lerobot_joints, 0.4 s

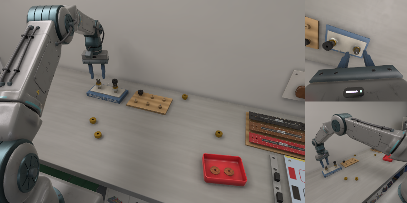R joints -20 62 -4 53 4 66 -6, 711 213 918, -1 -1 -100, -38 92 0, 42. Torso joints 559. Base. Camera -73 -326 1435, 77 26 -58, 33 -94 3
{"j1.pos": -19.8, "j2.pos": 62.1, "j3.pos": -3.8, "j4.pos": 52.7, "j5.pos": 3.6, "j6.pos": 65.8, "j7.pos": -5.9, "grip.pos": 38, "t1.pos": 558.8, "forward.pos": 0.0, "left.pos": 0.0, "turn_left.pos": 0.0}

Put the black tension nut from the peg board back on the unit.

{"j1.pos": -14.0, "j2.pos": 59.1, "j3.pos": -3.7, "j4.pos": 53.9, "j5.pos": 3.2, "j6.pos": 67.6, "j7.pos": -11.5, "grip.pos": 38, "t1.pos": 558.8, "forward.pos": 0.0, "left.pos": 0.0, "turn_left.pos": 0.0}
